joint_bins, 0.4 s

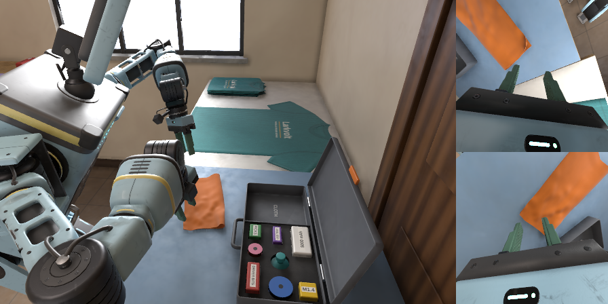R joints 126 56 -87 137 -89 75 -67, 395 -157 73, 14 28 -95, 51 80 31, 40. L joints 151 50 -111 139 94 -61 122, 385 136 84, 17 -27 -95, -54 78 -32, 50. Torso joints 335. Base. Camera 458 -780 603, 6 86 -50, 100 -8 0

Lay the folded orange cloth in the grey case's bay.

140 103 122 98 148 150 72 92 125 148 144 104 163 82 34 116 128 128 128 128
